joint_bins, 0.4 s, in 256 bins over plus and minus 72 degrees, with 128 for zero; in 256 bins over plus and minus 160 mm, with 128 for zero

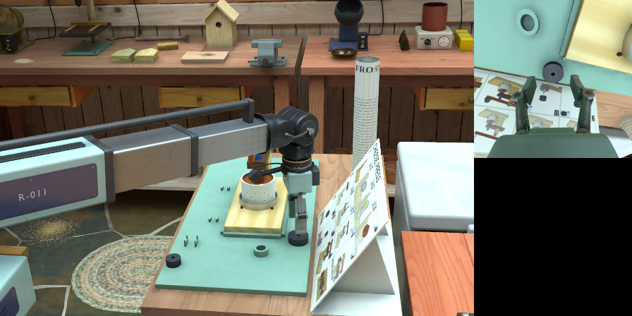R joints 44 84 151 151 0 -84 30, 593 -529 766, 0 0 -100, 96 27 0, 62. Torso joints 581. Base. Camera -651 -623 1487, 90 16 -41, 16 -99 -5

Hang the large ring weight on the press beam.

128 127 128 128 128 129 128 166 128 128 128 128
